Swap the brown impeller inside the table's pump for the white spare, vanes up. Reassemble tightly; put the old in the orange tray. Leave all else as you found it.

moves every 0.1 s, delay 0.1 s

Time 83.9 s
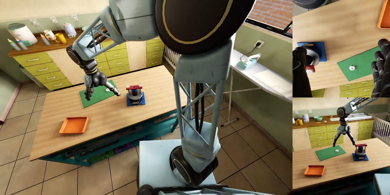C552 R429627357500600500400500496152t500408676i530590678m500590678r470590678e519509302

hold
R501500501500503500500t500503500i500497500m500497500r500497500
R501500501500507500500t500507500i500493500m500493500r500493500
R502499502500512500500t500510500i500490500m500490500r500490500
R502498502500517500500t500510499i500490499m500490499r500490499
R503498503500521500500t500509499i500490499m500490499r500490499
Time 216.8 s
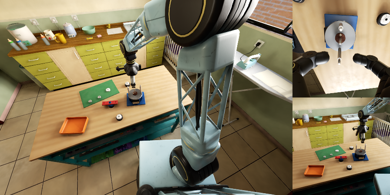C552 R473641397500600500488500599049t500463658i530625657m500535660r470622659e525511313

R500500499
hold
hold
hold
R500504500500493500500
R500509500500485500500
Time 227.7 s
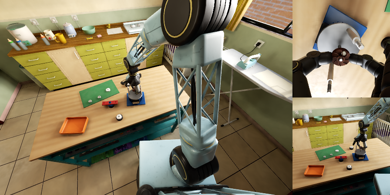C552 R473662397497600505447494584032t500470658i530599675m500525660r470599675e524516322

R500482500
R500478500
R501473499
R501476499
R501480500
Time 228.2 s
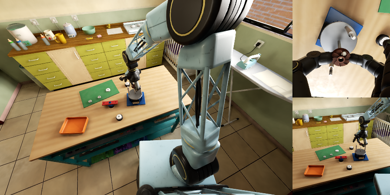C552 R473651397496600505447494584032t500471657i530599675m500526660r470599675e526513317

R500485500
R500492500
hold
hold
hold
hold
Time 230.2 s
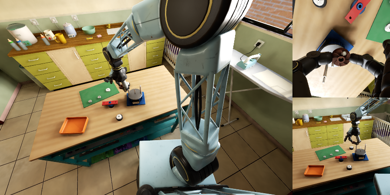C552 R449641383496600504430494571033t500470658i530599675m500526660r470599675e522511311

R452502472500488500500
R452503472500488500500
R453504472500488500500
R453504472500488501500
R452505472500489501500
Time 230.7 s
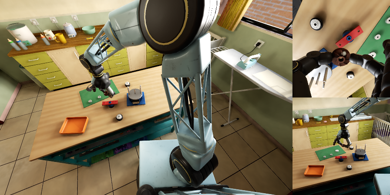C552 R424642368496600503416495554033t500470658i530599675m500526660r470599675e511515312

R452506472500489501500
R453507472500488501500
R453509472500488500500
R453510473500488500500
R453511472500488501500
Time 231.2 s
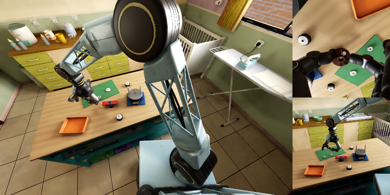C552 R399646354495600502406495535033t500470658i530599675m500526660r470599675e497521315

R454512472500488501500
R455514473500488501500
R455517473500488501500
R457521474500488501500
R460523476500489501500
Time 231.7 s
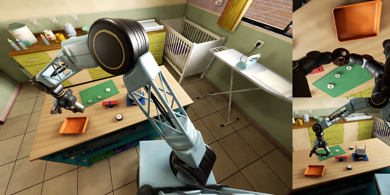C552 R375653340495600501401495514033t500470658i530599675m500526660r470599675e481533317

R466524481500489501500
R474523485500490501500
R485518491500493501500
R492513495500496501500
R497506498
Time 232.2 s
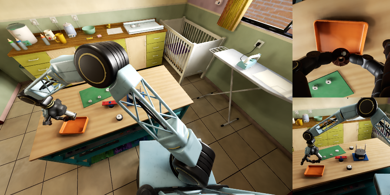C552 R359665330495600500400495496033t500470658i530599675m500526660r470599675e467545318

hold
hold
hold
hold
R500500500
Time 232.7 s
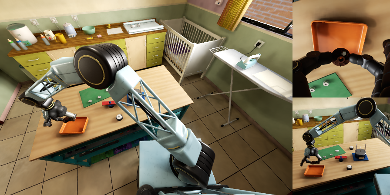C552 R358666330494600499400494494033t500470658i530599675m500526660r470599675e466546318

R500503500t500505498m500492496
R499508500t500504499m500493497
R498517500t500503499m500494497
R497526500500501500500i500500499m500494498r500501499
R497532500t500503499i500501499m500495498r500502499
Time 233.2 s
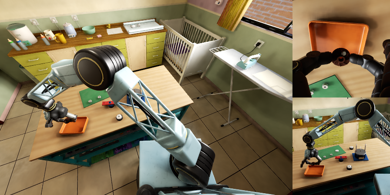C552 R357671330494600499400494494034t500470658i530599675m500527660r470599675e464548318

R499533500r500502498
R500530500i500503498r500502498
R501527500t500502499i500504498r500502498
R500523500i500504498m500496498r500504498
R501520500i500504498r500504498
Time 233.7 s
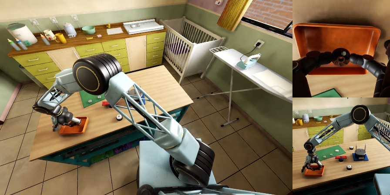C552 R357687330494600499400494495034t500470658i530602673m500527660r470602673e459555320

R500515500i500503498r500503498
R500510499m500496499r500502499
R500506499
hold
Ri500502499r500501499
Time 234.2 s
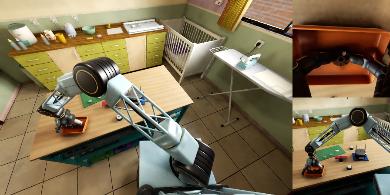C552 R357693330494600499400494495034t500470657i530606671m500527660r470606671e456559321

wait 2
Rt500501500m500498499
Rt500500499i500499501m500499500r500499501
Rt500499500m500501500
hold
Rt500498501i500499500m500501500
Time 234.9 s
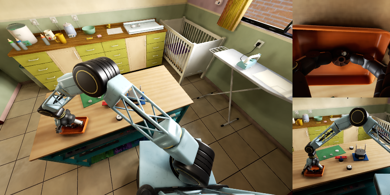C552 R357693329494600500400494495036t500470657i530607670m500528660r470606670e456559321

Rm500501500
Rt500495501m500503500
Rt500494501
Rt500494501
hold
Rt500496501
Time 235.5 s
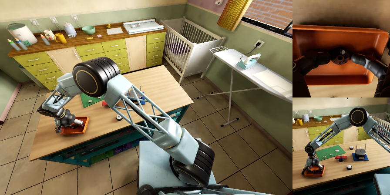C552 R357693329494600499400494495043t500465657i530606670m500532661r470606671e456559321

hold
hold
hold
R501495501497500503500t500497503i500508495m500503500r500509494
R501487501494500505500t500496503i500513492r500514491
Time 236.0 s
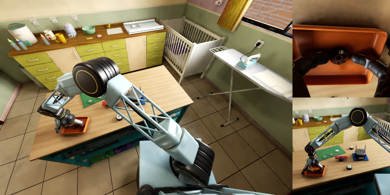C552 R357693329494600499400494495046t500463657i530606670m500532661r470606671e456559321

R502476502495500504500t500498502i500513491r500514490
R501470501t500502500i500510492r500509493
R501471503499502500500t500503499r500505496
R504476508499505500500
R510480519500510500500i500505496r500503497
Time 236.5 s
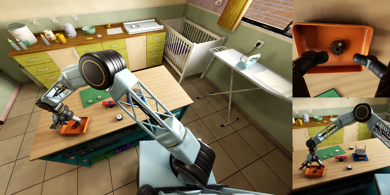C552 R357682330489599494401489497050t500462659i530620661m500535661r470621660e463553324

R516483530500515500500i500505496r500503497
R521486542500519500500i500503497r500504497e518488510
R524490549500520500500
R526493551500521500500i500502498r500502498
R526495550500521500500r500501499
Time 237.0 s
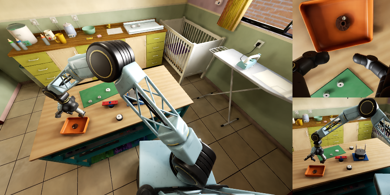C552 R365674347488599497403489524049t500463658i530622659m500535661r470624658e471547327

R525496551500521500500i500504496
R525498552500521500500
R525499551500521500500
R526500551500520500500
R525502551500520500500i500503497
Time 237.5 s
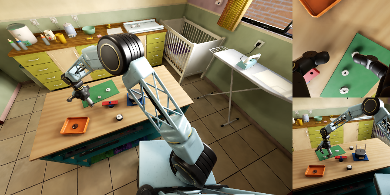C552 R379673374487599501419489558049t500463659i530622659m500535661r470625657e478545332

R525503551500521499500
R525504551501521499500i500503497
R525505551501520500500
R525506550501520500500
R525507549500521500500i500503497
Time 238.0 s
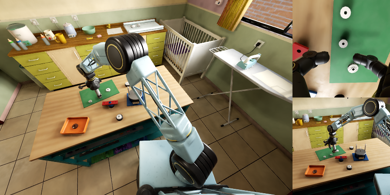C552 R391674400489599506446489584049t500463659i530621660m500535661r470625657e481548339

R521507543500520500500
R517507536501518500500
R512505525501513500500i500503497
R508504515501508500500
R504501507i500503497
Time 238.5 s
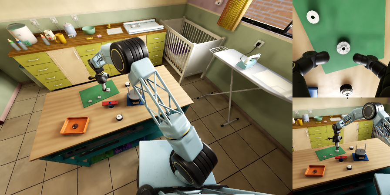C552 R402678421492599508476490597049t500463659i530619662m500535661r470625657e481554345

R502500502i500503497
Ri500506494
hold
R500501500500499500500
R499505501500494500500
R498511503500489500500
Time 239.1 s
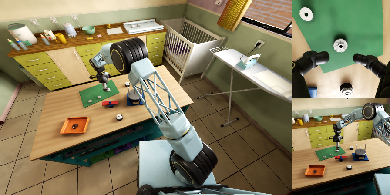C552 R403679423492599509479489597049t500463659i530619662m500535661r470625657e481555345

R498520503500487500500
R499526501500488500500
R500525501500493500500
R500520500t500501499m500498499
R500513500t500504499m500495499
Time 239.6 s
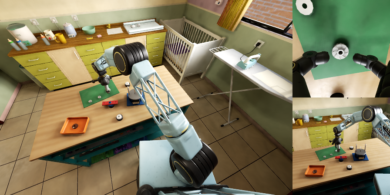C552 R402689424491599508461489591049t500463659i530619662m500535661r470625657e481561350

R500508499t500501500i500505496m500497499r500498501
Ri500506495m500499500r500501500
R500501500t500502500m500498500
Rt500504499i500502498r500500501
Rt500506499i500497503m500495499r500495505
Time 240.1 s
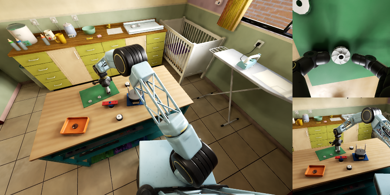C552 R402692424491599508461489591043t500465658i530623658m500531660r470624657e480563351

Ri500492507m500495498r500493506
Rt500504499m500495498r500493506
Rt500503499i500492506r500492506
Rt500503500i500492506m500497500r500492506
Ri500493505r500492506
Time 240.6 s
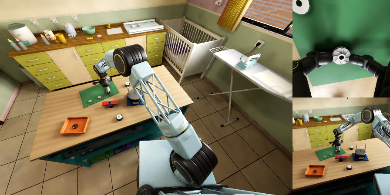C552 R402693424491599508461489591032t500471657i530616665m500526658r470616664e480563351

Rt500503499i500493504m500496499r500492505
Rt500504499i500496502r500494504
Ri500496502m500495499
Ri500494504r500496502
Ri500493504
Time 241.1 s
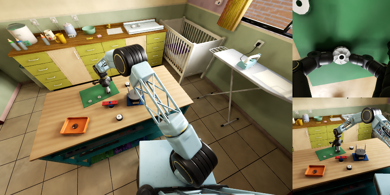C552 R402693424491599508461489591031t500472657i530606671m500526659r470606671e480563351

R501497500i500495502m500494498
R501492500i500499500r500496502
R500482500i500498501r500496502
R501474499i500496502r500496502
R503463499
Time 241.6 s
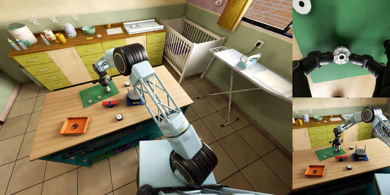C552 R402689424491599508461489591031t500472658i530600674m500526660r470600674e481561350

R506454498r500497501
R511449496500499500500
R516448493
R523450492500499500500i500499500r500498501
R529454490499499500500
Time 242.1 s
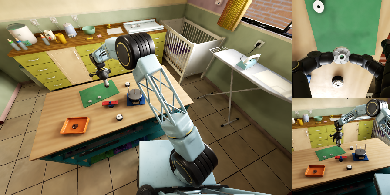C552 R406666422490599508460488591031t500472658i530596676m500526660r470596676e488547344

R535459488499499499500
R539464485499499499500
R543470483499499500500
R547475482499499500500
R550481483500499499500
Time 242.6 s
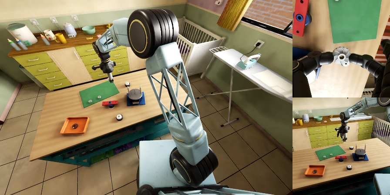C552 R424646415490599508459489590031t500472658i530595676m500526660r470594677e504529333

R551486482500499499500
R552491481499499499500
R552494481499499499500
R552498481499499499500
R550500481499499500500
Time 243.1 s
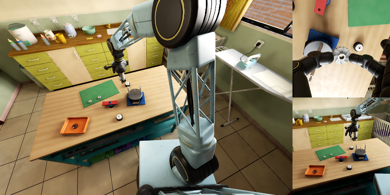C552 R450639406490599508457488590031t500472658i530595676m500526660r470594677e520516320

R544503483499499500500
R536504487
R525504491499499499500
R516502494
R508501497
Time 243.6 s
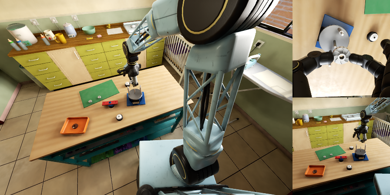C552 R471640398489599507455489589031t500472658i530595676m500526660r470594677e531509310

hold
hold
Rm500493497
R500501500t500505499i500503499m500491495r500503498
R500505500t500511496i500506497m500482490r500507496
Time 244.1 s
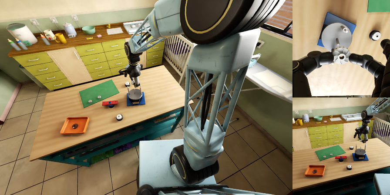C552 R473640397490599507455489589031t500472658i530595676m500526660r470594677e531509309

R500512500t500517492m500472483r500506497
R501522499t500519491i500501499m500470482r500501500
R501529499t500520490i500497501r500497502
R500528499i500496502r500496502
R500523500r500497501
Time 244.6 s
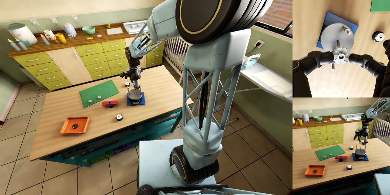C552 R473649397490599507455490589030t500472659i530598674m500526659r470599675e530511314

R501516499i500498501r500498501
R501511500
R500507500
R500506500
R500507500
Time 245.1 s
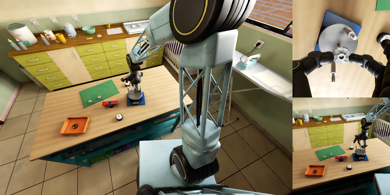C552 R473657397490599507455490589030t500473659i530595676m500526659r470596676e528513318

R500509500
R500512500
R500514500
R500515500
R500515500
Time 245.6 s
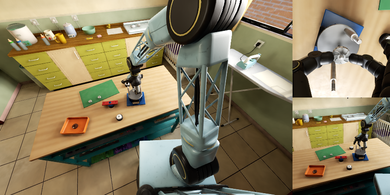C552 R473662397490599507455489589030t500473659i530595676m500526659r470595676e527515321

R500515500
R500515500
R500515500
R500515500
R500515500
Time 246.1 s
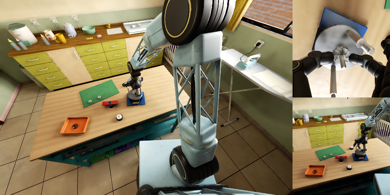C552 R473670397490599507455489589030t500473659i530595676m500526659r470595676e525517325

R500515500
R500514500
R500515500
hold
Ri500499501m500469484r500499500
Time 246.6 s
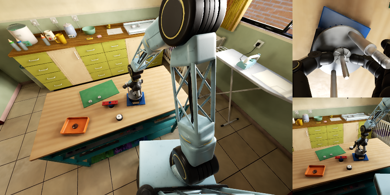C552 R473674397490599507455489589031t500473657i530595676m500527659r470595676e523519329

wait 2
R500510501
R500506501500501500500t500515494m500475489
R500503501t500505498m500491497
R500500500t500500499m500499500
R500499500t500499499m500501500
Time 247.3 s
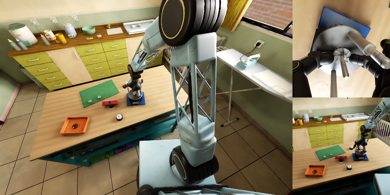C552 R473674397490599507456489589031t500473657i530594677m500527659r470594676e523519328

R500499500t500499500
Rt500498500m500502500
Rt500496500m500504500
R500499500t500492501i500510495m500507502r500510495
Ri500517491m500505501r500517491
R500499500i500521487r500517490
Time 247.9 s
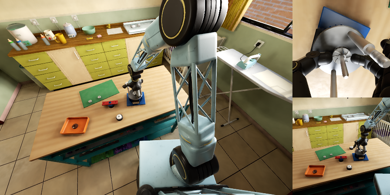C552 R473674397490599507456489589039t500469657i530597676m500531659r470597675e524519327

R500499500t500497501i500518487m500502500r500516489
R500497500i500513490m500501500r500513490
R501494500i500508493r500510493
R501489500i500504496r500506495
R500483500i500502498r500503497
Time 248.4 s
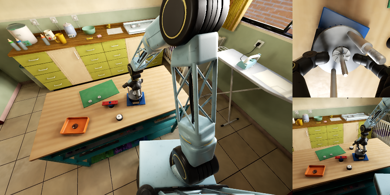C552 R473672397490599507456489589048t500463658i530622659m500534660r470621660e524518327

R499474500i500502499
R500466500r500503497
R500458500r500503497
R500455500r500503497
R500458500r500503497
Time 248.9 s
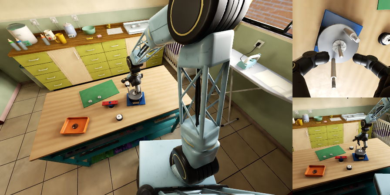C552 R473658397490599507456489589048t500463658i530625657m500534660r470619662e528513318

R501465500r500506494
R501476500
R500485500
R500493500
hold
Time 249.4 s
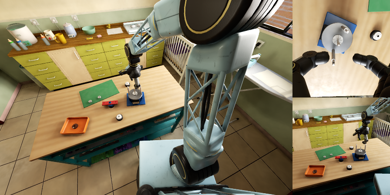C552 R473641397490599507456489589048t500463658i530625657m500534660r470619662e531509309

hold
hold
Rt500498502i500498501m500503502r500504496
Rt500487513i500491508m500514512r500496503
Rt500467520i500479515m500534519r500489508
Rt500457516i500473517m500541515r500479512
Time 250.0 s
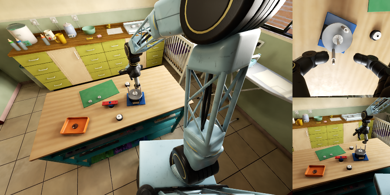C552 R473641397490599507456489589057t500460663i530622659m500540665r470616664e531509309

Rt500461506m500534506r500484509
Ri500492503r500492503
Rt500487497i500501498m500511498
Ri500505497
Ri500506496m500504499
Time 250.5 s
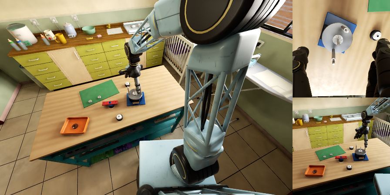C552 R473641397490599507456489589152t500411677i530589681m500586679r470590680e531509309

R499500501498500497500t500502500i500498498m500497500r500498498
R497499503494501492500t500507500i500495498m500492500r500494498
R496499507493502490500t500510500i500491498m500489500r500490498
R495498509496502494500t500510499i500494497m500490499r500493497
R495497509499503498500t500509499i500493498m500490499r500493498
